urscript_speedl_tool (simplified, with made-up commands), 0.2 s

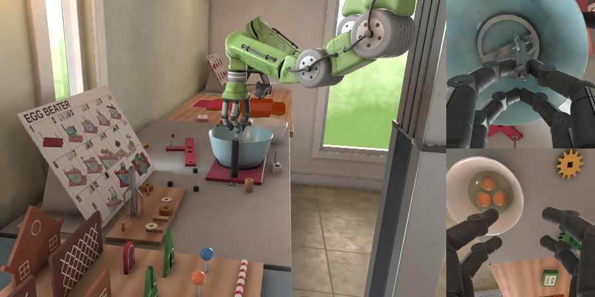R 132 262 1525, 0 100 0, -94 0 33, 46, tips 19 -31 146, 18 31 146, -18 31 147, -18 -31 147. L 48 313 1200, 0 100 -1, -55 -1 -84, 7, tips 19 12 145, 18 -11 145, -18 -5 145, -18 4 145. Base. Camera 1269, 1 31 95, 100 -3 0

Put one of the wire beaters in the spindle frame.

right: speedl(in_tool([0.000, 0.000, 0.000, 0.00, 0.00, 0.00]), a=5)
right: rq_move(162)
right: set_thumb([0.000, 0.000, 0.000])
right: set_index([0.000, 0.000, 0.000])
right: set_middle([0.000, 0.000, 0.000])
right: set_ring([0.000, 0.000, 0.000])
left: speedl(in_tool([0.001, 0.001, 0.010, 0.00, 0.00, 0.00]), a=5)
left: rq_move(255)
left: set_thumb([0.000, 0.000, 0.000])
left: set_index([0.000, 0.000, 0.000])
left: set_middle([0.000, 0.000, 0.000])
left: set_ring([0.000, 0.000, 0.000])
set_base([0.000, 0.000, 0.00])
